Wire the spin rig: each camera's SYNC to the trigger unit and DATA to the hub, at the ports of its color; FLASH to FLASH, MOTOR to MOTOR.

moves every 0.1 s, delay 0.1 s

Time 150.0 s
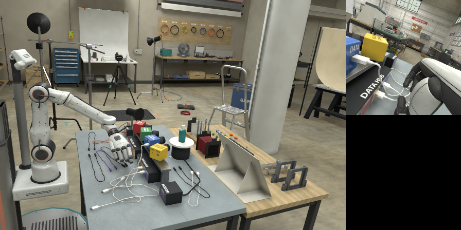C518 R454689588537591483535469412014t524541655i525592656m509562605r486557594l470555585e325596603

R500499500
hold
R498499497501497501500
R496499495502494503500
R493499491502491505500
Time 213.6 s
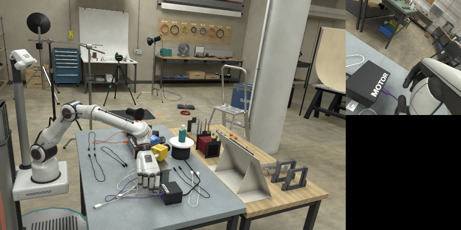C518 R490688528503600501532501405011t524544655i525589656m509562606r486557594l470555584e373613587

R465498514501509498500
R455498518501512499500
R452498523501514499500
R454499526501514499500
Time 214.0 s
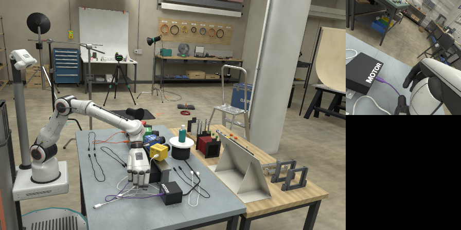C518 R474688535506600502517501401011t524544655i525589656m509562606r486557594l470555584e359604593

R458500531501515499500
R461499536501516499500
R465499541501517500500
R470500543501518500500
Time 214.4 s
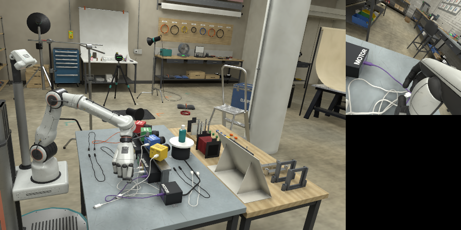C518 R457688550511599501494502400011t524544655i525589656m509562606r486557594l470555584e347599599

R475500545501517499500
R477500547502517499500
R478500547502517499500
R479502548501518499500
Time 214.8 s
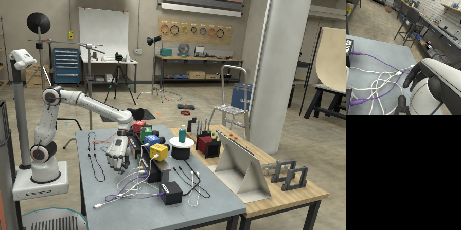C518 R447688570515599498468503405011t524544655i525589656m509562606r486557594l470555584e344598603

R481503549501517499500
R483504550501517499500
R485506549501517499500
R487510551501517499500
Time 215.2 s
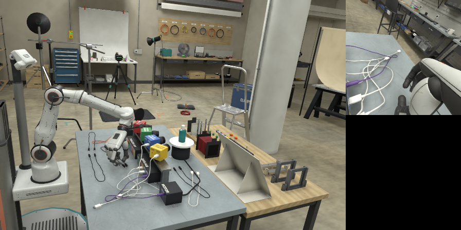C518 R440690591517598493444504417011t524544655i525589656m509562606r486557594l470555584e346599607

R491512551501517499500
R493513549500516499500
R495511539500512499500
R497508528501508499500
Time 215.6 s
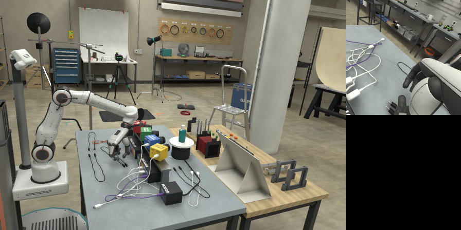C518 R437695611517598487426504433011t524544655i525589656m509562606r486557594l470555584e354602614

R498504515502504500500
R499501505502501500500
R500500500
R500499499501500500500
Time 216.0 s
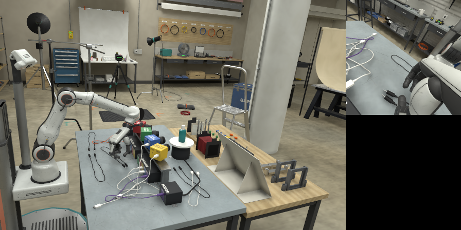C518 R436696617518598487422506437011t524544655i525589656m509562606r486557594l470555584e356603615

R500500499
R501506494503500497500
R502512489505500495500
R503515486507500493500
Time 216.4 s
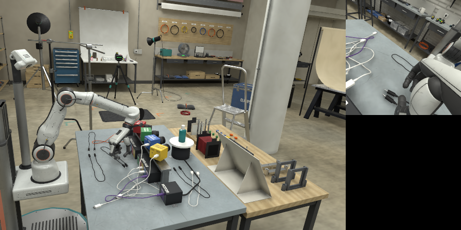C518 R437698615520597489422509438011t524544655i525589656m509562606r486557594l470555584e354602613

R503516486507500493500
R501515490504500495500
R500512495
R499507499
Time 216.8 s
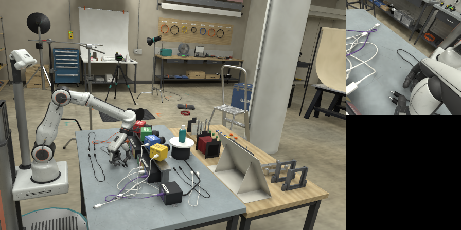C518 R438706611528596496423520439011t524544655i525589656m509562606r486557594l470555584e351601611

R498503499500501500500
R497501498500502500500
R496500497500503500500
R496499497500503500500
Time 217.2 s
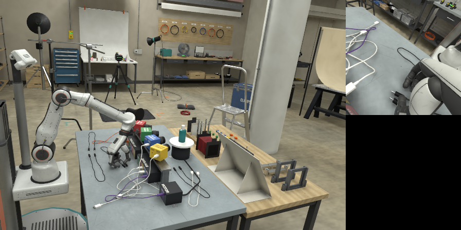C518 R438707610528596495422520440011t524544655i525589656m509562606r486557594l470555584e351601611

R496499497500503500500
R495500496500503501500
R495500496499503502500
R494499496499504502500
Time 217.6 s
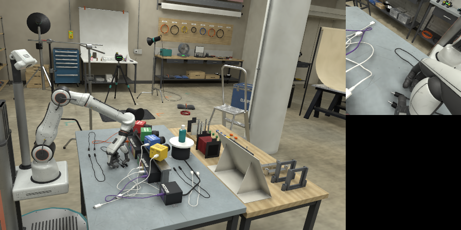C518 R436707609527596494419519444011t524544655i525589656m509562606r486557594l470555584e351601610

R494499495498505502500
R494499495498505503500
R494500496498505503500
R496501497498503503500
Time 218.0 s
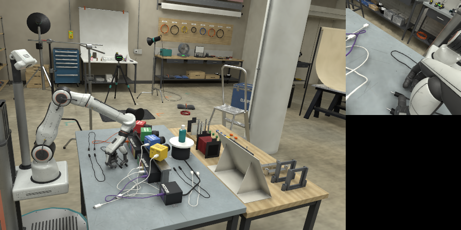C518 R433707607523597490415515449011t524544655i525589656m509562606r486557594l470555584e353601610

R498501498498501503500
R500501500498500503500
R501501501498499503500
R501502501498499503500
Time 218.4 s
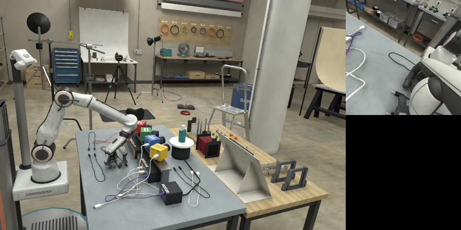C518 R432708607518597487414510451011t524544655i525589656m509562606r486557594l470555584e356603612

R501501500498499502500
R500501500499500501500
hold
hold
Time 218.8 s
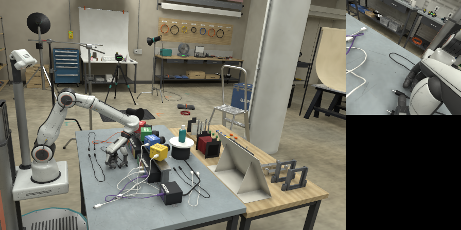C518 R433708607516598485414506450011t524544655i525589656m509562606r486557594l470555584e358604612

hold
hold
Rt501501500
Rt500505500i500495500
hold
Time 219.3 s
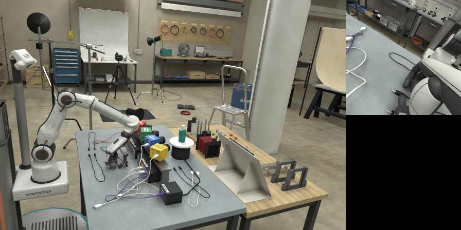C518 R432708607516598485414506450010t524544655i525589656m509562606r486557594l470555584e358604612

hold
Rt500503500i501495500
Ri501495500
Rt500502500i501495500
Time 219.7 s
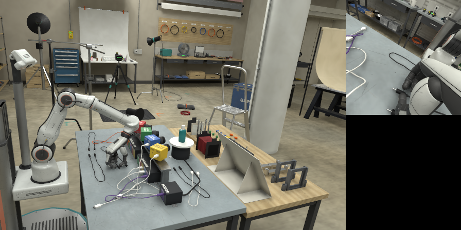C518 R433708607516598485414506450002t525549655i526583657m509562606r486557594l470555584e358604612

Rt500498500i500495500
Ri500495500
Ri500495500
Rt500502499i500499499
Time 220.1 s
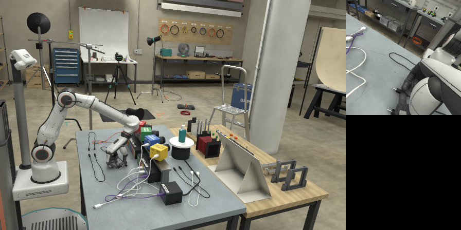C518 R432708607516598485414506450000t524548655i526578657m509562606r486557594l470555584e358604612

Rt500504499i500499499m500500497r500501497l500501498
Ri500500499m500499495r500500496l500500496
Ri500498499r500500496l501500496
Rm500500495r500500496l501501496
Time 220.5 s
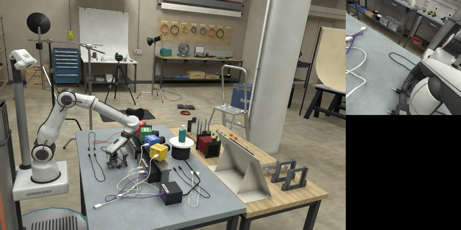C518 R433708607516598485414506450000t524550654i526577656m509562602r486557591l470556582e358604612

hold
Rm500501497r500501497l500501498
hold
hold
R500499499
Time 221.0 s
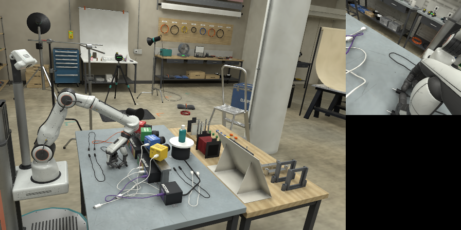C518 R433708607516598485414506450000t524550654i526577656m509562598r486558587l470557578e358604612

hold
R500500499
R499500499
hold
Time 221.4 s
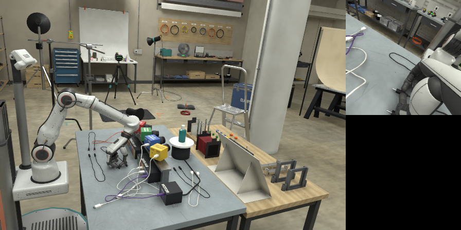C518 R433708607516598485414506450000t524550654i526577656m509563597r486558587l470557578e358604612

Rt500503499m500500499r499501499l500500499
R500498499t501504499i501497499
R500492499m499500500r500500501l500500501
R499483500500499500500m499499502r500500502
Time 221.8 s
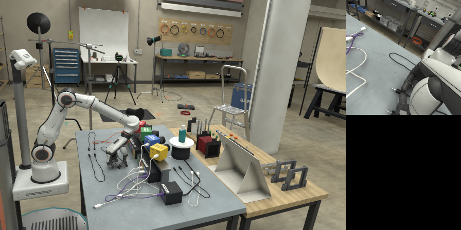C518 R433708607516598485414506450000t524550654i526577657m509563597r486558586l469557577e357603612

R498474503500497500500t500504499i500496498l501499502
R497469508501493500500m500500502r500500502
R495466514501488500500m500500502l501500501
R493464519501484500500
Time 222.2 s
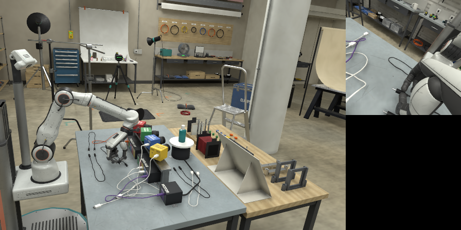C518 R432696609517598488418507443000t524551655i526577657m509562599r486558588l470556580e350601611

R493467521502482499500t501505498i501495498
R493473521502481499500
R493480521502481500500t501506498i501493497m500501500
R494486521502481500500
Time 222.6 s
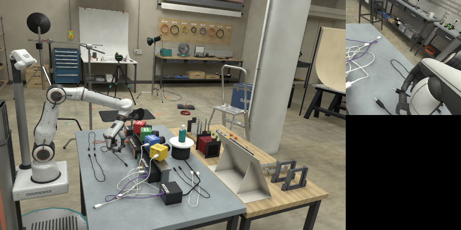C518 R429683619520598496437510423000t524551655i526577657m509561600r486558589l470557580e340598610

R494491520502481500500t501507497i501492496m500501499r500500499
R493495521502482500500
R494498521502482500500t501508496i502491495m500500499l500500499
R494499521502481501500
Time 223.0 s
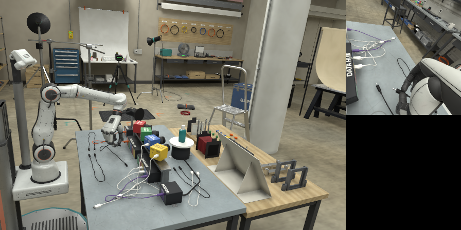C518 R427680629521598504461512409000t524552655i526577657m509562599r486558588l470557580e334597609

R494500520503481501500t501510496i502490495r500500499
R494501521503481501500
R494504520503482501500i502489494m500500499r500501498l501500499
R494508520503482501500t501511495i502488493
